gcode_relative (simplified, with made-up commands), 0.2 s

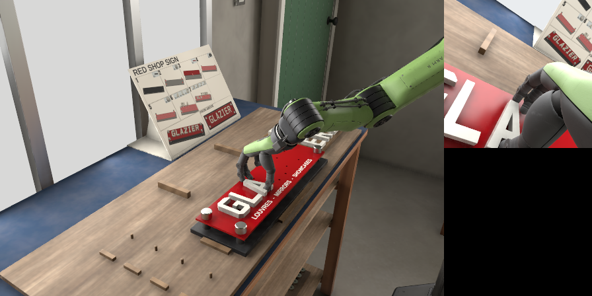R 485 -564 67, 0 0 -100, -11 -99 0, 50, tips 16 12 124, 24 82 125, 6 72 124, -10 43 56. Base. Camera 1202 -141 579, -72 -53 -45, -60 80 1

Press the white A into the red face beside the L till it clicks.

G91 G1 X0.0 Y0.0 Z0.0 A0.0 B0.0 C0.0 S61.5
M100 (thumb) -0.5 -6.4 0.0
M100 (index) 0.0 5.8 0.0
M100 (middle) 0.0 9.4 0.5
M100 (ring) 0.0 -1.0 2.0
